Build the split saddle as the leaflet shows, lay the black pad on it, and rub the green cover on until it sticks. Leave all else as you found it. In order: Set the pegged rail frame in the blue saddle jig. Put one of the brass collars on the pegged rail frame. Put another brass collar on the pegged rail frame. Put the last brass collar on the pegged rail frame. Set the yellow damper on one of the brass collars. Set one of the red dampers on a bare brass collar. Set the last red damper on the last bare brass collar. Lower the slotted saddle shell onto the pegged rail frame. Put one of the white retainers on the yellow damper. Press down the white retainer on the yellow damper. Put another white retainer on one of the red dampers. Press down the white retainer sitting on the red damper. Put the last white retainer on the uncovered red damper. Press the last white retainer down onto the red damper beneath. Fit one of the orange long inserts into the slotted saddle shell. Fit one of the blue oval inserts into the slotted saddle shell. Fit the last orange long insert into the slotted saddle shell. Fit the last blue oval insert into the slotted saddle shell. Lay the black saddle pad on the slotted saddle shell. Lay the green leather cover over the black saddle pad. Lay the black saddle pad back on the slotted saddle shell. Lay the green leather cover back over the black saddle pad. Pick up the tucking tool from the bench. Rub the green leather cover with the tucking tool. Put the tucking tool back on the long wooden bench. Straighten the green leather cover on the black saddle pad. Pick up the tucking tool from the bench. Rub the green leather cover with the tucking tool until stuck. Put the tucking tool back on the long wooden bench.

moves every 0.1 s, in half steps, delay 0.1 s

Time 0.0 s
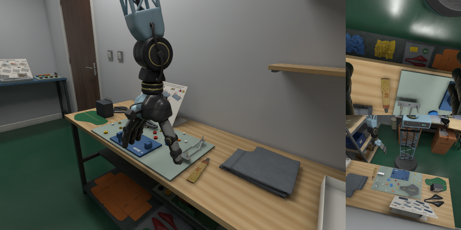C521 R488574369501600500417500556152t500408676i530590678m500590678r470590678e448397353

hold
Ri500503499r500503499
Ri500513494r500513494
Ri500520490r500520490
Ri500527483r500527483
Ri500521485r500521485
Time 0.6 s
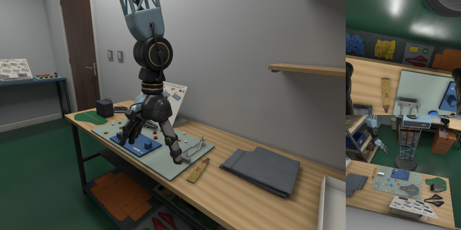C521 R488573369501600500417500556152t500407676i530610668m500590678r470610668e448397353

Ri500514489r500514489
Ri500507494r500507494
hold
Rt500496498i500499501m500498500r500499501
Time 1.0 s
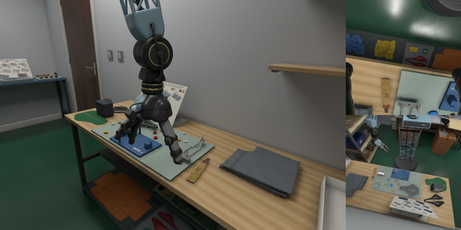C521 R488573369501600500417500556152t500407676i530624657m500590678r470624657e448397353

Rt500493495i500486511r500486511
Rt500497497m500483505
Rt500500499i500485511m500483505r500485511
Rt500505502i500485509m500483504r500485509
Rt500507502i500484509m500483503r500484509
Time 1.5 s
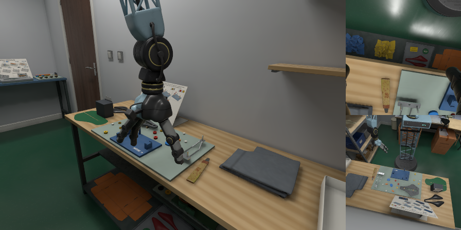C521 R488573369501600500417500556147t500404673i530609669m500575683r470609669e448397353

Rt500506502i500484508m500483502r500484508
Rt500506502i500483507m500483502r500483507
Rt500506502i500483506m500483501r500483506
Rt500505501i500483506m500483500r500483506
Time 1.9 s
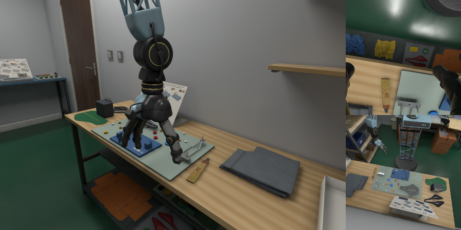C521 R488573369501600500417500556120t500411676i530588679m500554685r470588679e448397353

Rt500504501i500483505m500483499r500483505
Rt500504500i500483504m500483498r500483504
Rt500506501i500482503m500483498r500482503
Rt500506501i500482502m500483497r500482502
